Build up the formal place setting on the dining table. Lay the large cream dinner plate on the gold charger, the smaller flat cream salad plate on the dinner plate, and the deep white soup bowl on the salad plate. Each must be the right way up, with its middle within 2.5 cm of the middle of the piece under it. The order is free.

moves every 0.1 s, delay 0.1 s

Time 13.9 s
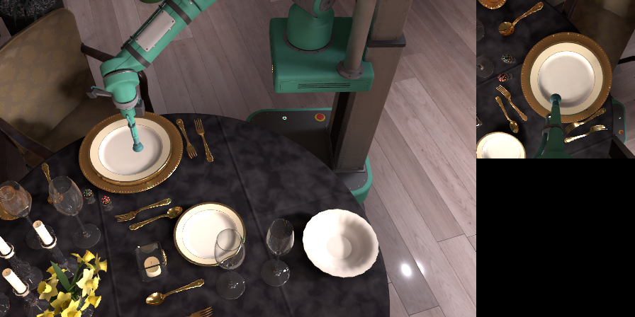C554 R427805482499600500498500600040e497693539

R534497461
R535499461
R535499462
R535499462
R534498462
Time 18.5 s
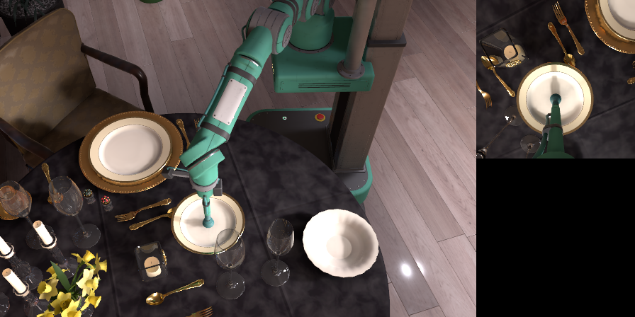C554 R480813424500600500498500600000e521713508

hold
hold
hold
R499499499
hold
hold
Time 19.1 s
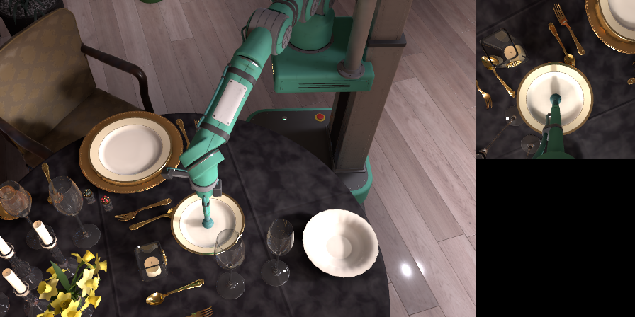C554 R480813423500600500498500600000e521714508

hold
R497493507
R493486514
R486481525
R480482536
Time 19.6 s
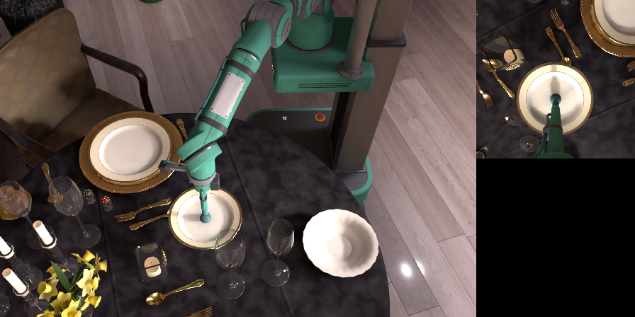C554 R478809427500600499498501600000e520709510

R474484541
R470489542
R467496542
R464498540
R463499539
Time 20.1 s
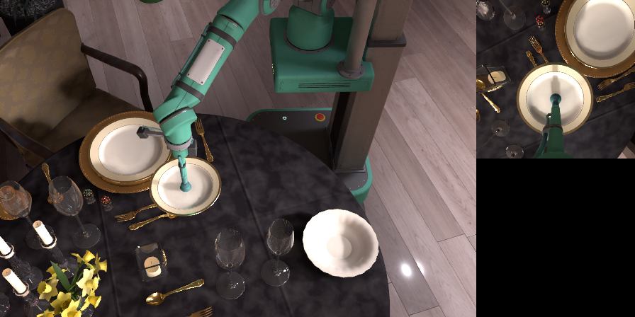C554 R462804450500600499498501600000e514694523

R462498537
R461498536
R460498536
R460499536
R460500536
